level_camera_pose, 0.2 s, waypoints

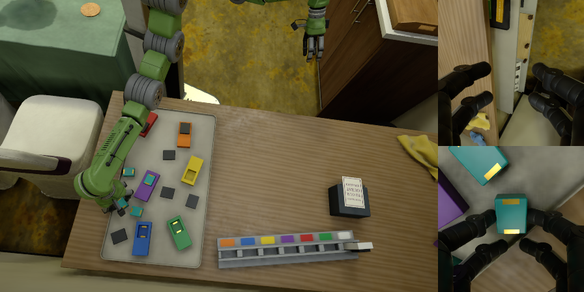R -268 957 167, 0 100 0, -77 0 -64, 27, tips 18 -21 146, 18 23 146, -18 17 145, -18 -11 143. L 458 791 735, 20 88 -43, 8 43 90, 42, tips 19 29 147, 18 -29 147, -18 -28 147, -18 29 147. Base. Camera 981, 9 92 37, 100 -10 0
R433739292500600500423500436027t500500500i500500500m500500500r500500500 L614698434520588457508543590042t500500500i500500500m500500500r500500500 B500500500

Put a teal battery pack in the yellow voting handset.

R433738292500600500423500436013t500507499i500491498m500496500r500499501 L615698434520588457508543590043
